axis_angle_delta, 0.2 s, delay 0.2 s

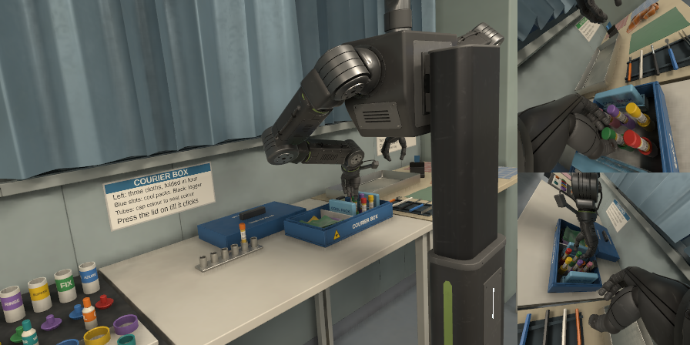R 301 -398 205, 0 1 -100, 70 72 0, 32, tips 13 17 105, 18 62 105, 4 62 105, -11 62 102, -23 63 92. L 344 -193 98, 2 -1 -100, -62 79 -1, 24, tips 13 -21 104, 18 -58 106, 3 -57 105, -10 -58 102, -23 -60 92. Base. Camera -464 921 473, 76 -63 -19, -65 -75 -10

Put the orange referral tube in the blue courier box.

right position: 0.0 0.0 0.0; gripper: 3.2; thumb: 0.0 0.0 0.0; index: 0.0 0.0 0.0; middle: 0.0 0.0 0.0; ring: 0.0 0.0 0.0; little: 0.0 0.0 0.0
left position: 1.0 4.2 4.2; rotation: 0.00 0.22 0.98 2.7; gripper: 2.9; thumb: 0.0 0.3 0.0; index: 0.0 -0.2 0.0; middle: 0.0 -0.2 0.0; ring: 0.0 -0.3 0.0; little: 0.0 -0.2 0.0
base: 0.0 0.0 0.0
